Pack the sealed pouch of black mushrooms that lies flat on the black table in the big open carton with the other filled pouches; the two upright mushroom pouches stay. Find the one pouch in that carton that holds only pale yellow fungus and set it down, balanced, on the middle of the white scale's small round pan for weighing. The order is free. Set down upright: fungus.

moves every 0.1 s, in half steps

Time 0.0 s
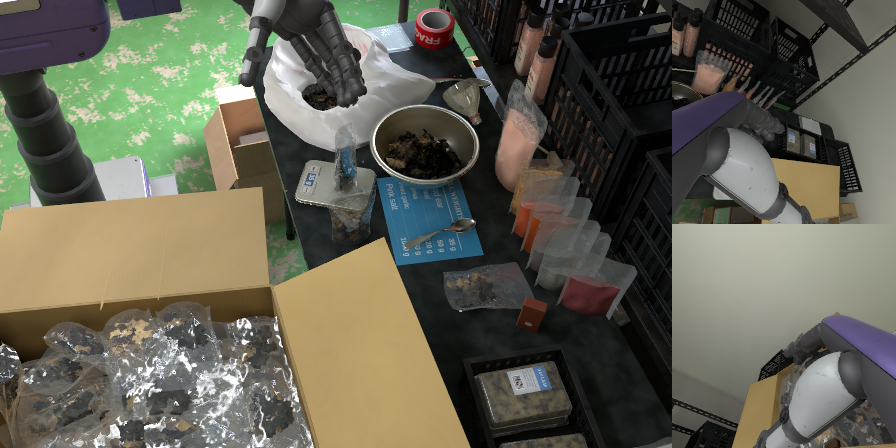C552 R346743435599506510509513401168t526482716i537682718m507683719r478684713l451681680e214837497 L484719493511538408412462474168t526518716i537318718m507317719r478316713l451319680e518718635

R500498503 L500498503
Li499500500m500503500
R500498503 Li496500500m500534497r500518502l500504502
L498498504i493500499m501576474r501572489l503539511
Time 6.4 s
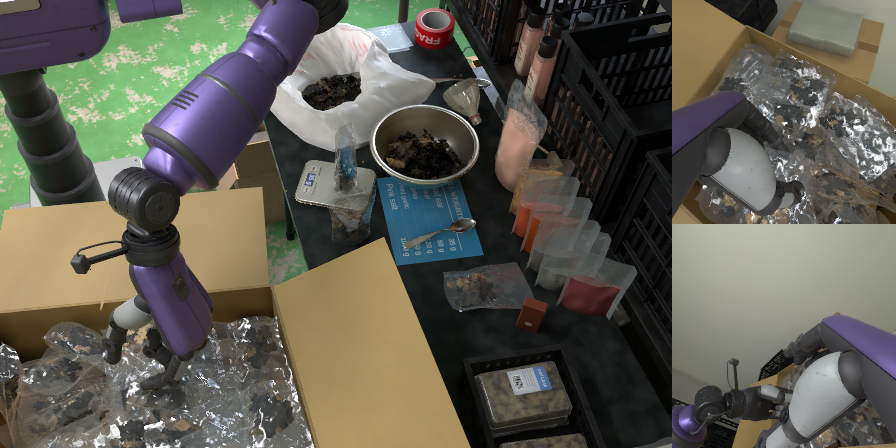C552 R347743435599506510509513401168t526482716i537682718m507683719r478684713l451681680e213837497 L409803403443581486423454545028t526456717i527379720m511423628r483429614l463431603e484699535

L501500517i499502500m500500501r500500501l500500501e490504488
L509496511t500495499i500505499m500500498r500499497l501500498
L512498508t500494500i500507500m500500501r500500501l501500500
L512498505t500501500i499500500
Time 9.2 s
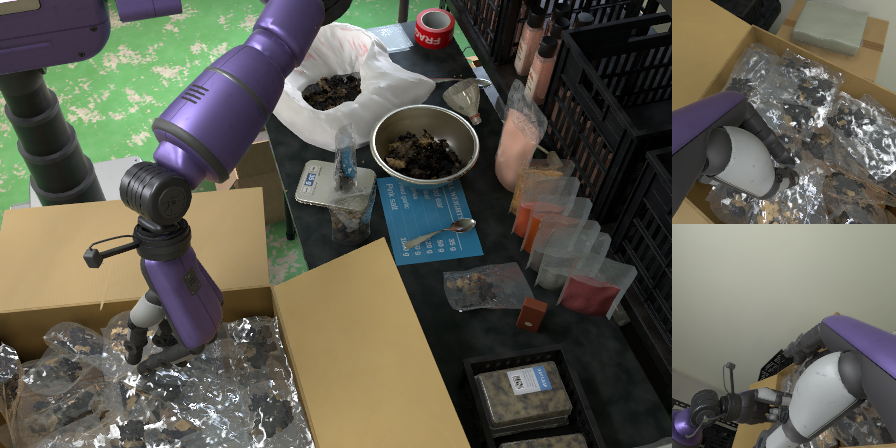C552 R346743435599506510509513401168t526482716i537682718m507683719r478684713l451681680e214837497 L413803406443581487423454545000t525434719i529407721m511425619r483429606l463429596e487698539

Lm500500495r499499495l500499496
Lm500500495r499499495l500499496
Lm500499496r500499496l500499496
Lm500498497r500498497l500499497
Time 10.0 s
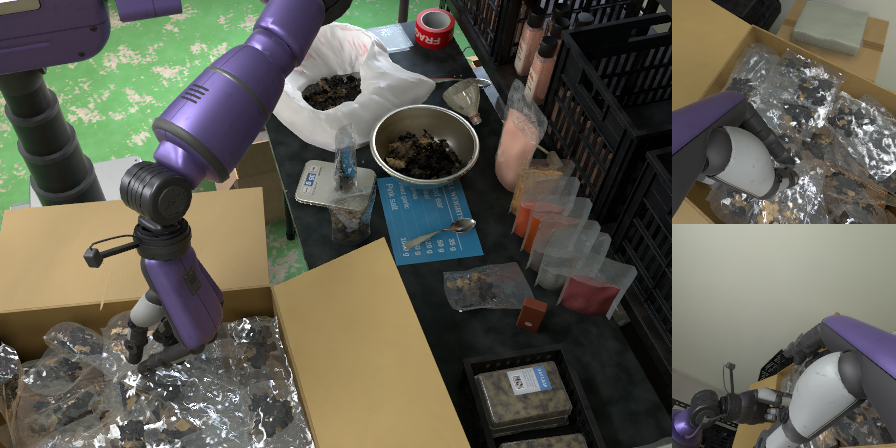C552 R346743435599506510509513401168t526482716i537682718m507683719r478684713l451681680e214837497 L413802406443581487423454545000t524433718i529407721m511421610r482425598l461427589e487698539

L500472503489500499500
L499456506485500497500e504500505
L496446511482498497500e506496511
L493436516478498495500e510490518
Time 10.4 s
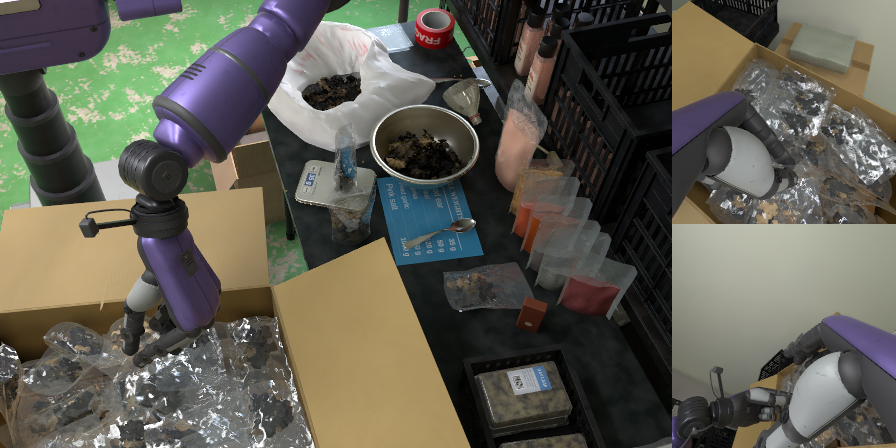C552 R347743435599506510509513401168t526482716i537682718m507683719r478684713l451681680e214837497 L413795406444580478423460549000t522433718i529408721m511421610r482425598l461427589e490695544

L491428520474498493500
L489422524472498494500
L489424524473500496500e513492525
L488428523473500496500e515502521
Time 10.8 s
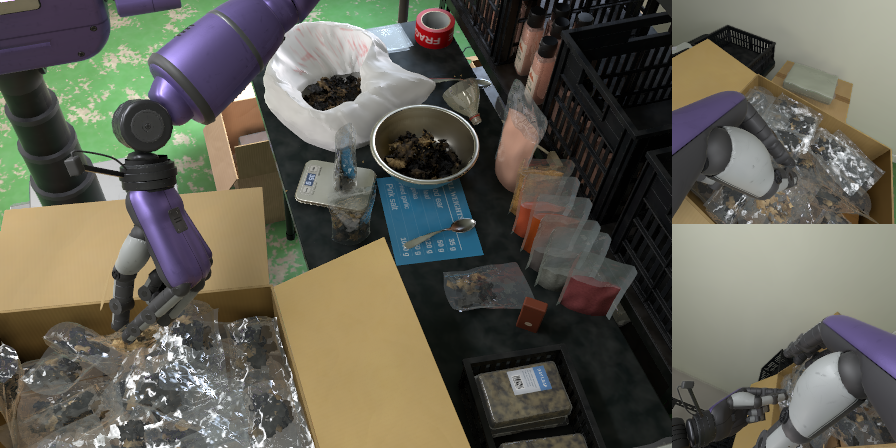C552 R346743435599506510509513401168t526482716i537682718m507683719r478684713l451681680e213837497 L411776410450576458420477555000t522434718i529408720m511421610r482425598l461427589e494689554

L491428523473500496500e512504518
L489426524472500497500e511504517
L488426523473500496500e510506512
L490436519476498496500
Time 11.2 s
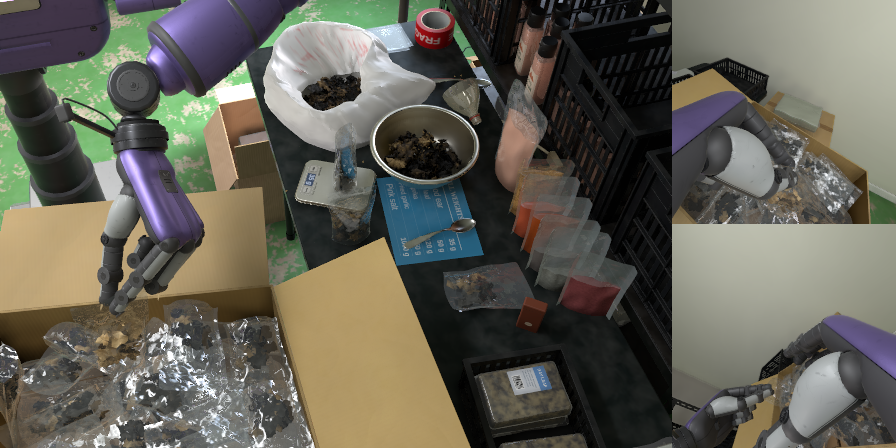C552 R346743435599506510509513401168t526482716i537682718m507683719r478684713l451681680e213837497 L409762413453568444419491558000t522434718i529408720m511421610r482425598l461427589e498689562

L493448516479498496500
L493462511484500500500
L496476508493502501500
L500490503497502500500
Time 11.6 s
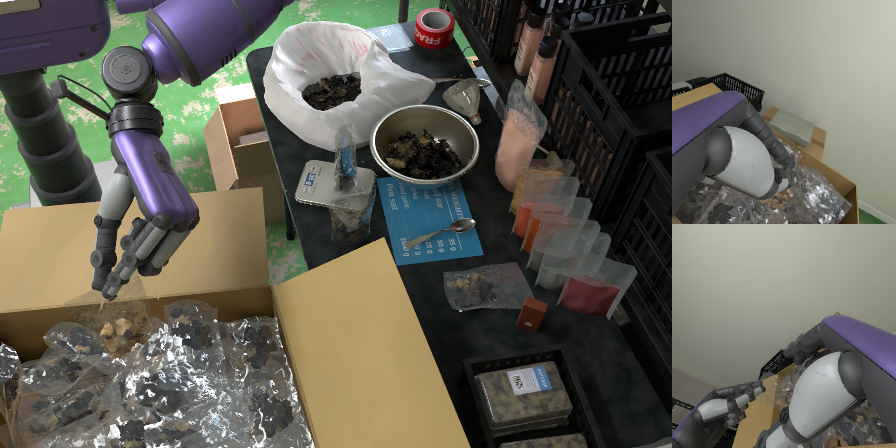C552 R346743435599506510509513401168t526482716i537682718m507683719r478684713l451681680e213837497 L408753415455562436418500558000t522434718i529408720m511421610r482425598l461427589e500688565

L500496500498500501500
hold
hold
hold
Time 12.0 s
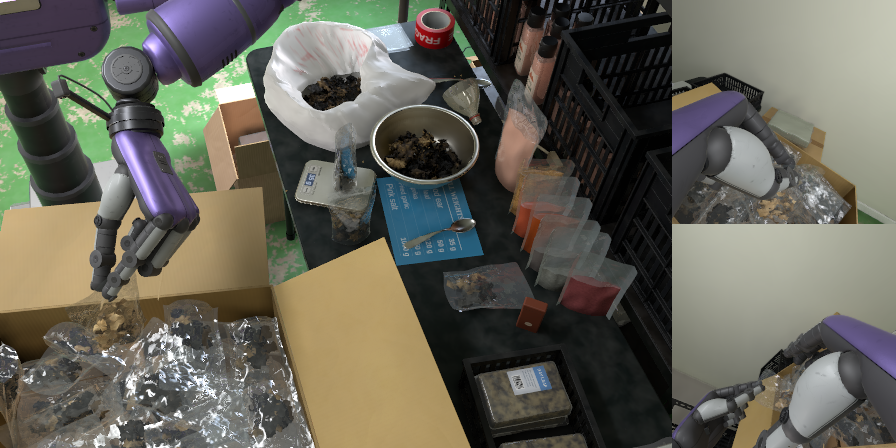C552 R347743435599506510509513401168t526482716i537682718m507683719r478684713l451681680e214837497 L408753415454561436418500558000t525434718i529408720m511421610r482425598l461427589e500689565

hold
hold
hold
hold
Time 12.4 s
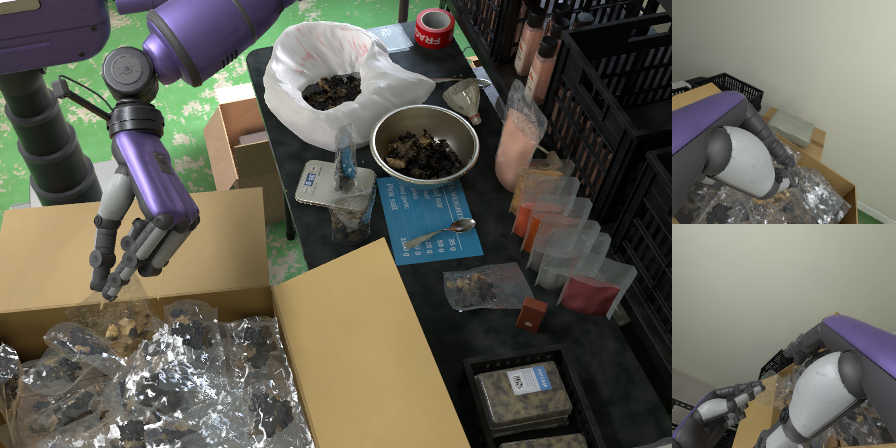C552 R347743435599506510509513401168t526482716i537682718m507683719r478684713l451681680e214837497 L408753415454561436418499558000t525435719i529407721m511421610r482425598l461427589e500689565

hold
hold
hold
hold
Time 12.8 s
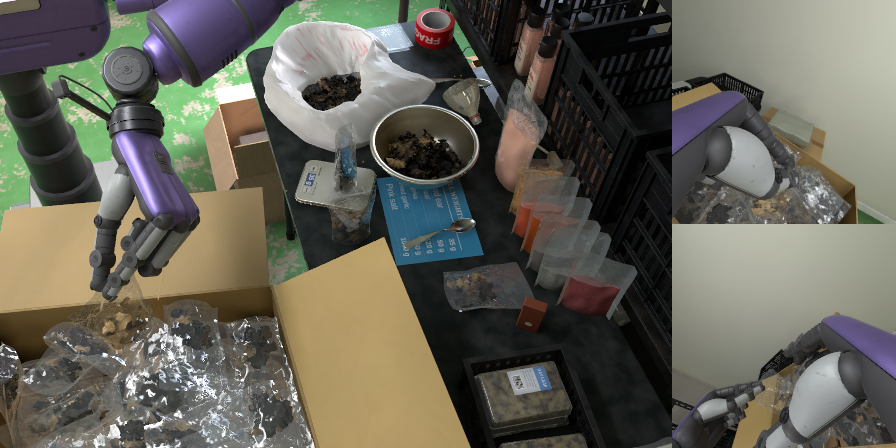C552 R346743435599506510509513401168t526482716i537682718m507683719r478684713l451681680e214837497 L408753415454561436418499558000t525435719i529407721m511421610r482425598l461427589e500689565

hold
hold
hold
hold
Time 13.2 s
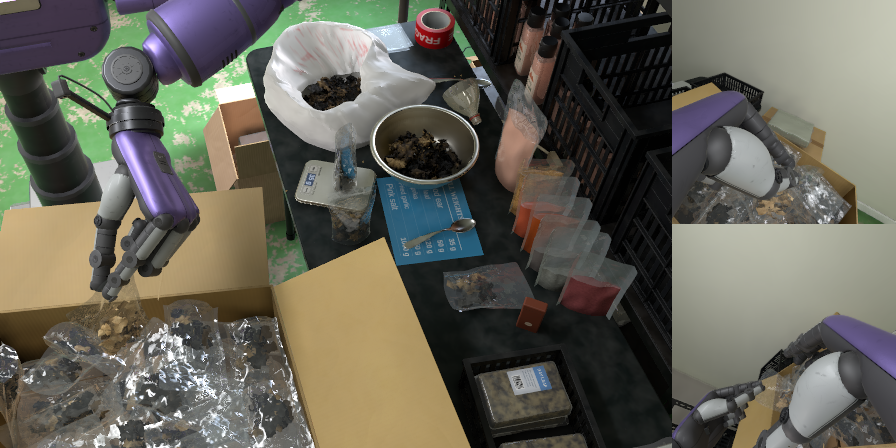C552 R346743435599506510509513401168t526482716i537682718m507683719r478684713l451681680e214837497 L408753415454561436418499558000t525435719i529407721m511421610r482425598l461427589e500689565

hold
hold
hold
hold
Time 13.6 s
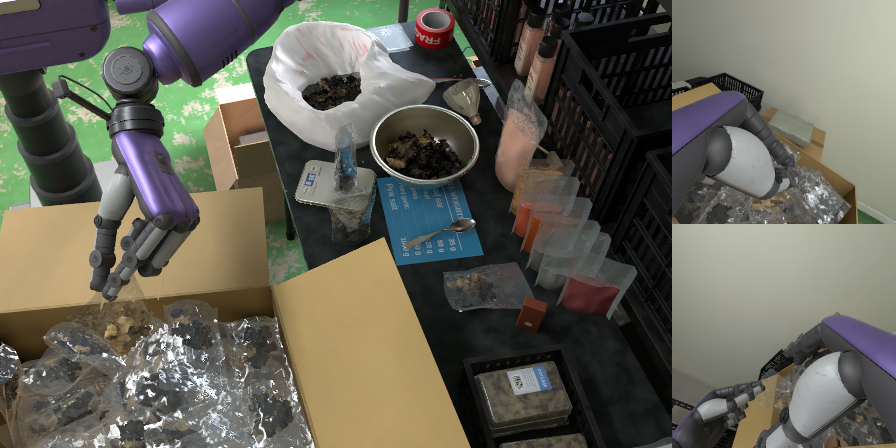C552 R346743435599506510509513401168t526482716i537682718m507683719r478684713l451681680e214837497 L408753415454561436418499558000t525435719i529407721m511421610r482425598l461427589e500689565

hold
hold
hold
hold
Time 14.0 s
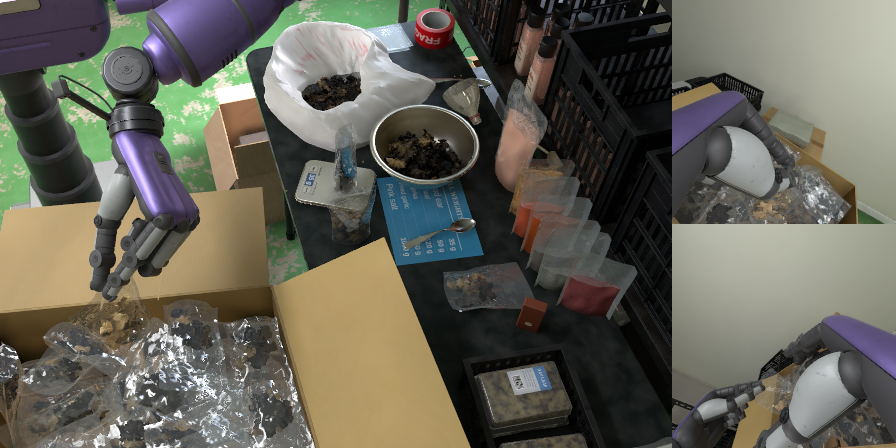C552 R346743435599506510509513401168t526482716i537682718m507683719r478684713l451681680e214837497 L408753415454561436418499558000t525435719i529407721m511421610r482425598l461427589e500689565

hold
hold
hold
hold
